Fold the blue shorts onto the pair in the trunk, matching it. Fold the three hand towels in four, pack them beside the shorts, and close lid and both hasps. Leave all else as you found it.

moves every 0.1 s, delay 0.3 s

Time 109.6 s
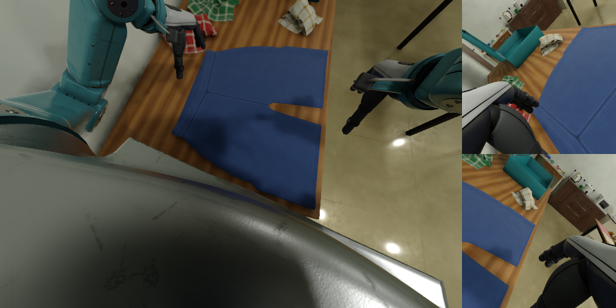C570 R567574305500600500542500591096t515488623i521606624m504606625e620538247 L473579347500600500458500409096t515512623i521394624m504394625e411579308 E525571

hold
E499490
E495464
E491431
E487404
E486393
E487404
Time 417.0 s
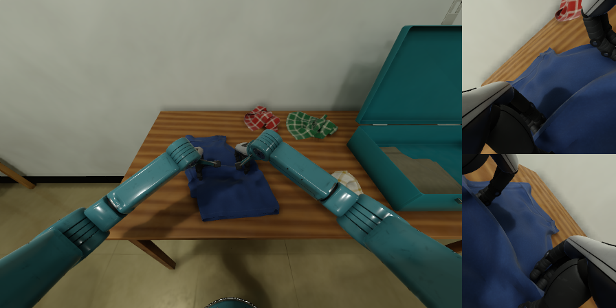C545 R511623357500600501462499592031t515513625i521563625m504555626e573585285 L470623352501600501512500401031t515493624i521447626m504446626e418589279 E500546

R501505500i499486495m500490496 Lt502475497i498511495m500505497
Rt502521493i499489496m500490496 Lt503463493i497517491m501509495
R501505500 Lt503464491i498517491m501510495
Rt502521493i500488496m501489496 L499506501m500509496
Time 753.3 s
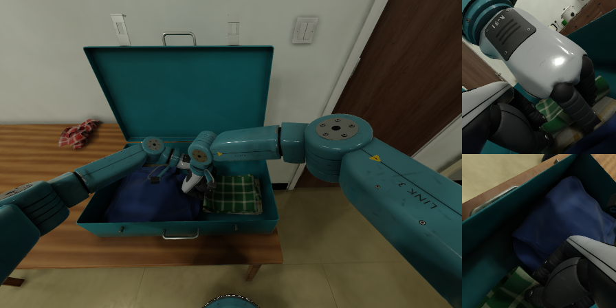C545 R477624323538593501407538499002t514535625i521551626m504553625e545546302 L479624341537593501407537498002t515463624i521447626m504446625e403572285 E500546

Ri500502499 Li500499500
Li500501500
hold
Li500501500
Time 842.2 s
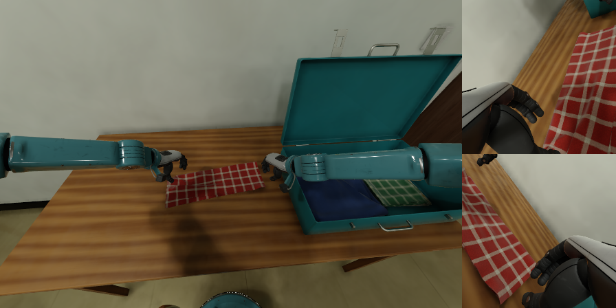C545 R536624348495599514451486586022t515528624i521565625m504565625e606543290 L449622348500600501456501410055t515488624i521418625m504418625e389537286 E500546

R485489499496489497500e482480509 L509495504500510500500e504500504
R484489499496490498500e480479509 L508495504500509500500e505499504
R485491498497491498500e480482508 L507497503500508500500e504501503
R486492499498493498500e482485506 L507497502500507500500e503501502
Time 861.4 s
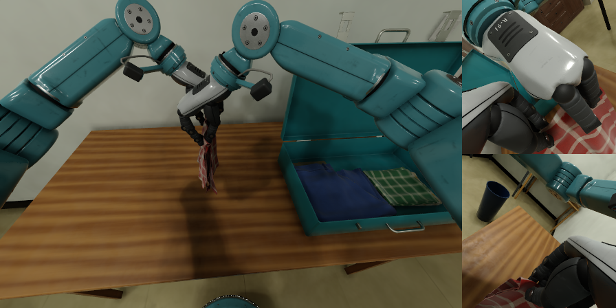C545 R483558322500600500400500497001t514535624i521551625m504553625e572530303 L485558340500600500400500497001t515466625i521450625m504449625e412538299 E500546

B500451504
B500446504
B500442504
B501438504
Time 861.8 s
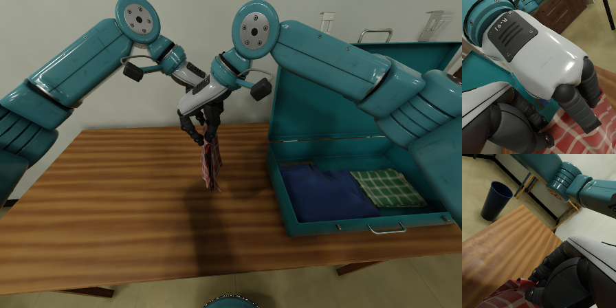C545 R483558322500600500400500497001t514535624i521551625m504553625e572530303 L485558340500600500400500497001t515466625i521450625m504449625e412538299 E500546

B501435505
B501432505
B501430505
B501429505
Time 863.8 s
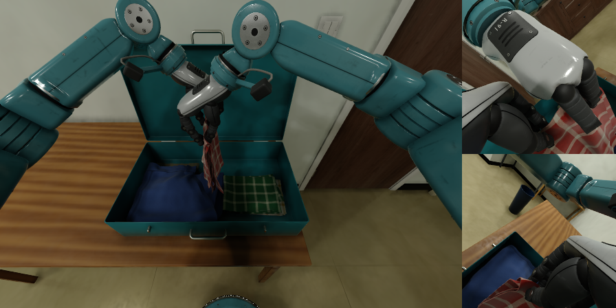C545 R483558322500600500400500497001t514535624i521551625m504553625e572530303 L485558340500600500400500497001t515466625i521450625m504449625e412538299 E500546

B500489501
hold
hold
hold
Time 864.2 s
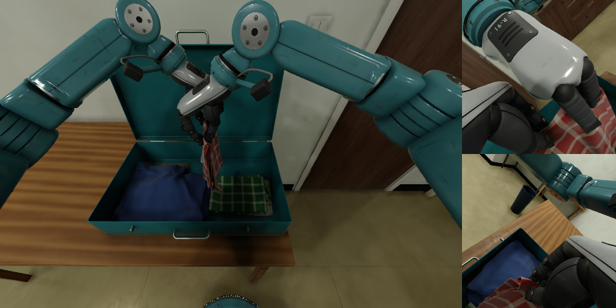C545 R483558322500600500400500497001t514535624i521551625m504553625e572530303 L485558340500600500400500497001t515466625i521450625m504449625e412538299 E500546

hold
hold
hold
hold
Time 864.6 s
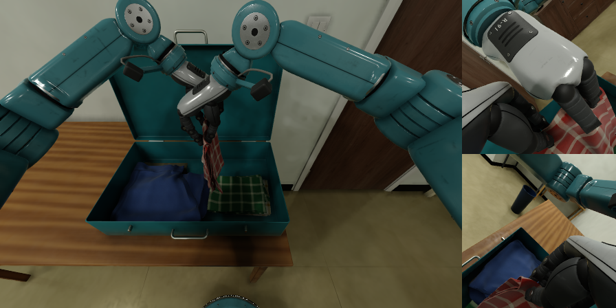C545 R483558322500600500400500497001t514535624i521551625m504553625e572530303 L485558340500600500400500497001t515466625i521450625m504449625e412538299 E500546

hold
hold
hold
hold
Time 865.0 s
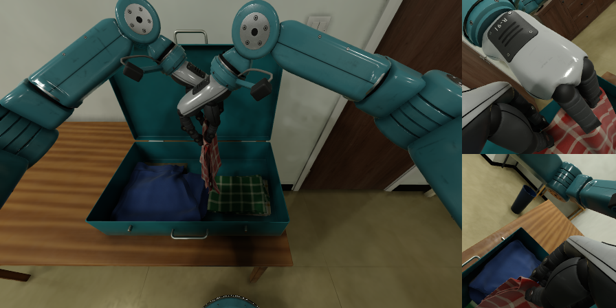C545 R483558322500600500400500497001t514535624i521551625m504553625e572530303 L485558340500600500400500497001t515466625i521450625m504449625e412538299 E500546

hold
hold
hold
R506500500500500499500 L506500500500500499500
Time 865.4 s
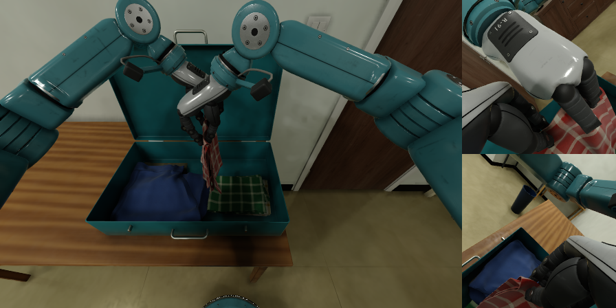C545 R483558322500600500400500497001t514535624i521551625m504553625e572530303 L485558340500600500400500497001t515466625i521450625m504449625e412538299 E500546

R512500500500500498500 L513500500500500498500
R520501499500501498500 L521501499500501497500
R524502499500501497500 L525502499500501497500
R526503499500501496500 L527503499500501497500
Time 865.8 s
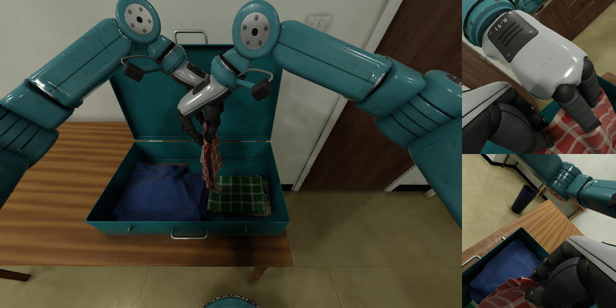C545 R484558322501600500400501497001t514535624i521551625m504553625e573530303 L486558340501600500400501497001t515466625i521450625m504449625e413538299 E500546

R526503500500501496500 L527503500500501496500
R526504500499501496500 L526504500500501496500
R526505500499500495500 L526505499501500496500
R525505499500500495500 L526506499501500496500
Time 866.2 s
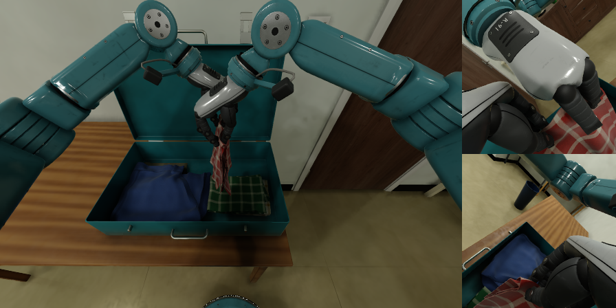C545 R494559322505600501400505498001t514535624i521551625m504552625e579530302 L495559340505600500400505498001t515466625i521450625m504449625e418539301 E500546

R525506499500501496500e518498493 L526507499500501495500
R525507500500501496500 L526507499500501495500
R525508500500501495500 L526508500500501495500e515504502
R524509500500501494500 L525509500500501494500
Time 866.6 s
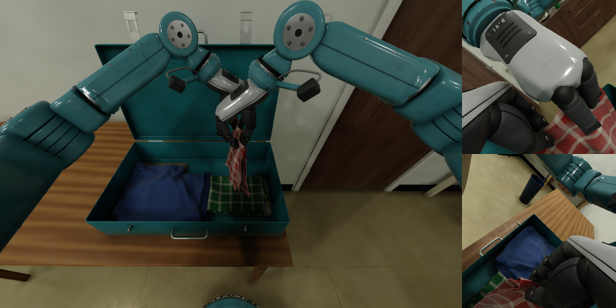C545 R505561322511599500401511499001t514535624i521551625m504552625e586531299 L507561340510599500401510499001t515466625i521450625m504449625e425541303 E500546

R524511500500501492500 L524511500500500493500
R523514500500500491500 L522514500501500491500
R520516500500500491500 L520516500501500490500
R517516500500500492500 L517516500500500491500
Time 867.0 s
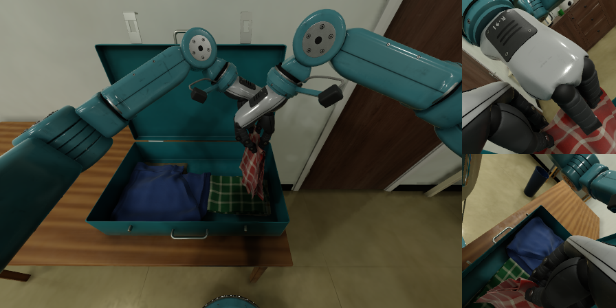C545 R515564322518598500402518500001t514535624i521551625m504552625e593531297 L518564340518598499402518500001t515466625i521450625m504449625e431544304 E500546

R514515500500500493500 L515515500500500493500
R511512500500500494500 L511512500500500495500
R508509500500500495500 L508509500500500496500
R504505499 L504505500
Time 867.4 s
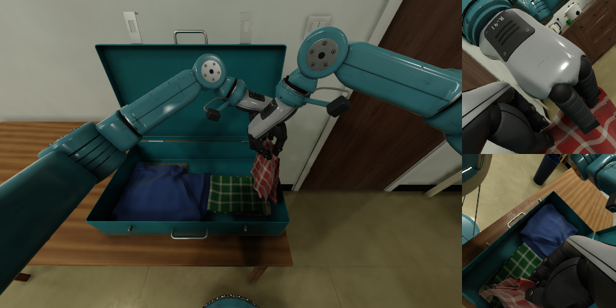C545 R525570322530596500404530501001t514535624i521551625m504552625e596532295 L527570340530595500405530500001t515466625i521450625m504449625e435552303 E500546

hold
hold
hold
hold
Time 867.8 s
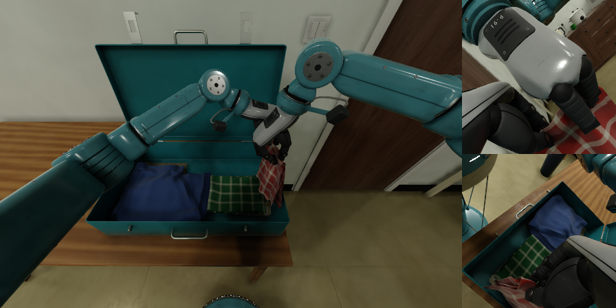C545 R528574322536593500407536500001t514535624i521551625m504552625e597532295 L531574340535594500406535500001t515466625i521450625m504449625e436556302 E500546

hold
R499499501
hold
hold
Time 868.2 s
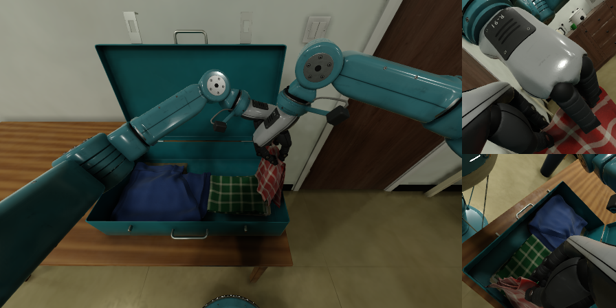C545 R529574322536593500407536500001t514535624i521551625m504552625e597532295 L531574340535593500407535500001t515466625i521450625m504449625e436556302 E500546

hold
hold
hold
hold
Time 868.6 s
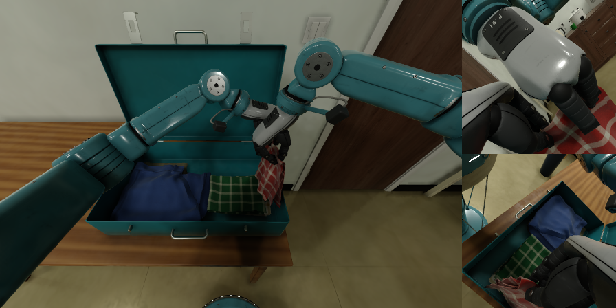C545 R528574322536593500407536500001t514535624i521551625m504552625e597532295 L531574340535594500406535500001t515465625i521450625m504449625e436556302 E500546

hold
hold
hold
hold
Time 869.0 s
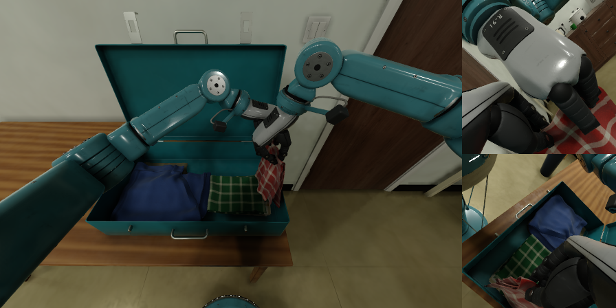C545 R528574322536593500407536500001t514535624i521551625m504552625e597532295 L531574340535594500406535500001t515466625i521450625m504449625e436556302 E500546

hold
hold
hold
hold
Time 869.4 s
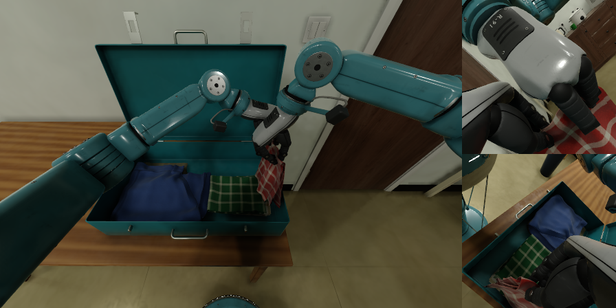C545 R528574322536593500407536500001t514535624i521551625m504552625e597532295 L531574340535594500406535500001t515466625i521450625m504449625e436556302 E500546

R504501500 L504501500500500499500
R508503500500500499500 L508503500
R512505500500500498500 L512505500500500498500
R513508500500500497500 L513508501500500497500
R512511500500500497500 L511511501500500497500
R509513500499500497500 L508513500500500497500
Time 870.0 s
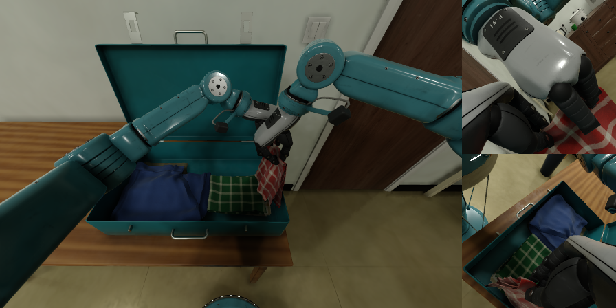C545 R530575322536593500407536500001t514535624i521551625m504552625e598533294 L533575340536593500407536500001t515465625i521450625m504449625e438557302 E500546

R505516500 L504515500
R500517500500500499500 L500516500
R494513500e497502502 L495514500
R488509499 L489510500
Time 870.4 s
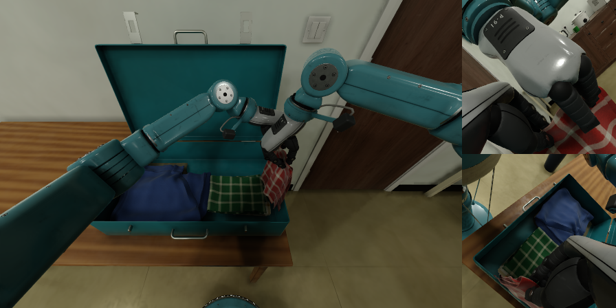C545 R535579322540592500408540500001t514535624i521551625m504552625e600534293 L537579340540592499408540500001t515465625i521450625m504449625e441560301 E500546

R485505500 L485505500
R483503500 L482503501
R483501500 L482502500e483501499
R482501500 L482501500
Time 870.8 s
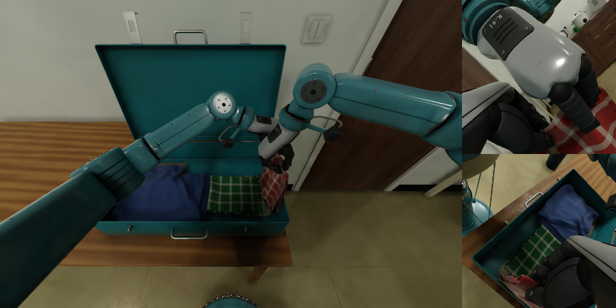C545 R533584322541591500409541500001t514535624i521551625m504552625e599536294 L535584340541591500409541500001t515465625i521450625m504449625e439564299 E500546

R482501500 L483501500
R483502500 L483502500
R483503500 L483503500
R483504500 L483504501
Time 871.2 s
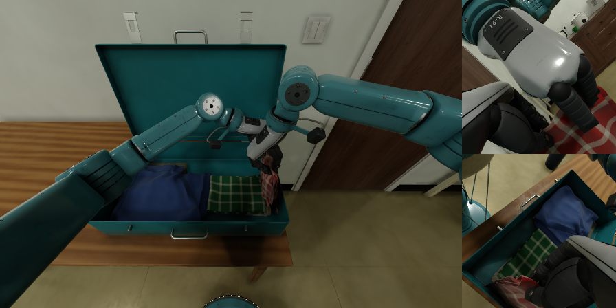C545 R526585322541591500409541500001t514535624i521551625m504552625e593536297 L528585340541591500409541500001t515465625i521450625m504449625e433564299 E500546

R484506500 L484506500500500500500
R485508500500500501500 L485508500
R486510500 L486510500
R487511500 L487512500500500501500
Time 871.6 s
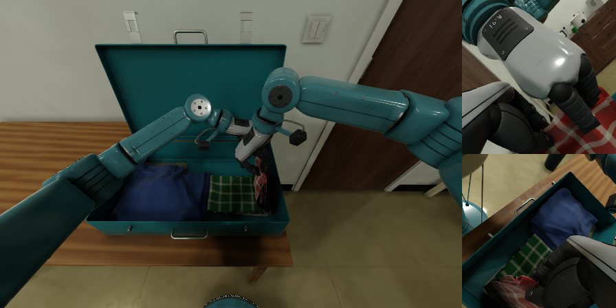C545 R518586322541591500409541500001t514535624i521551625m504552625e587537300 L521586340541591500409541500001t515465625i521450625m504449625e427566297 E500546

R488512500 L488513500
R489513500500500501500 L489513501
R490512500e493503502 L491512500
R492511500 L492511500500500501500
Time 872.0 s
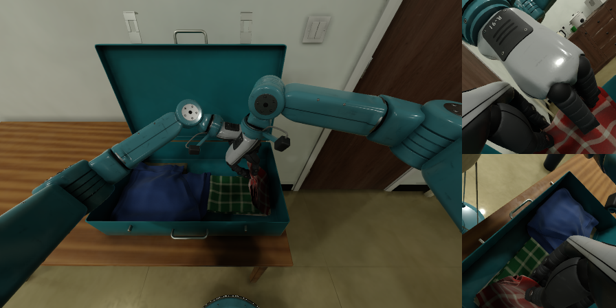C545 R512590322540592499408540500001t514535624i521551625m504552625e582539301 L515590340540592500408540500001t515465625i521450625m504449625e423569295 E500546

R494508500 L494508500
R496506500 L496507500
R498504500 L498504500
hold
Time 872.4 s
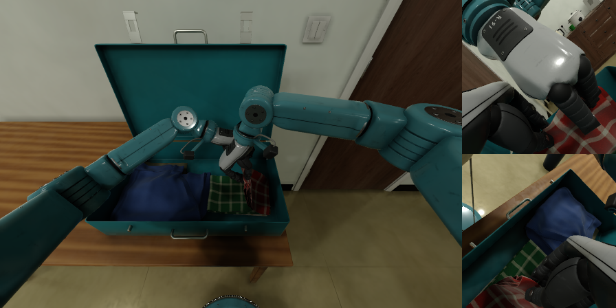C545 R508595322540592499408540500001t514535624i521551625m504552625e579541302 L511595340540592500408540500001t515465625i521450625m504449625e420571293 E500546

hold
hold
hold
hold
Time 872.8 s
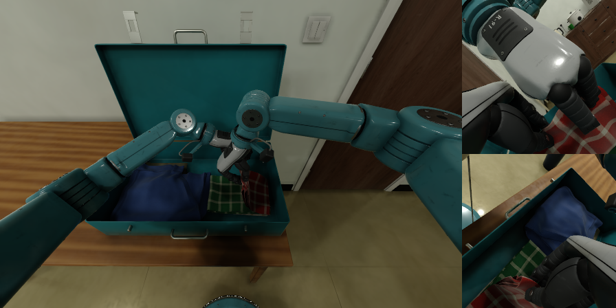C545 R507597322539592499408539500001t514535624i521551625m504552625e578542302 L510597340539592500408539500001t515465625i521450625m504449625e419572293 E500546

R498502500 L498502500
R495505500 L495506500
R492509500500500501500 L492509501
R490511500 L490511501
R490512499 L489512500500500501500e493501496
R489512499501500501500 L489513500
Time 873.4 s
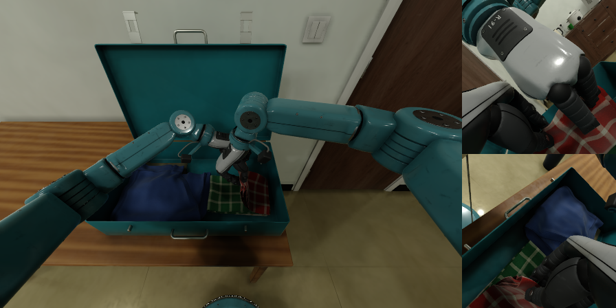C545 R506599322539592499408539500001t514535624i521551625m504552625e577543302 L508599340539592500408539500001t515465625i521450625m504449625e419572292 E500546

R489512500 L489512501
R490512500 L489513500
R490512500 L489512500500500501500
R489512500500499501500 L490512500
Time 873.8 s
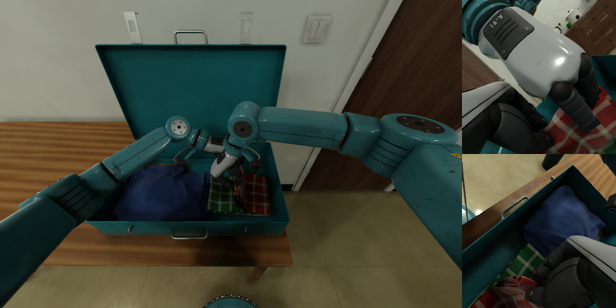C545 R501604322538592500408538501001t514535624i521551625m504552625e574546303 L504604340538592500408538500001t515465625i521450625m504449625e417574291 E500546

R489512500 L490512500
R490512500 L490512500
R490512500 L489512500
R490512500 L489512501
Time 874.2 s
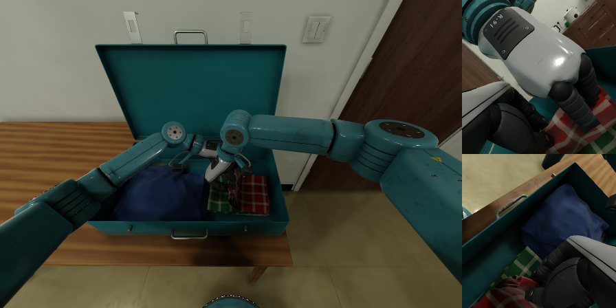C545 R497609322537593500407537500001t514535624i521551625m504552625e569549303 L499609340538593500407538500001t515465625i521450625m504449625e415576289 E500546

R489513500 L490512500
R489512500 L490512500
R490511500 L491511500
R492509500 L492510500
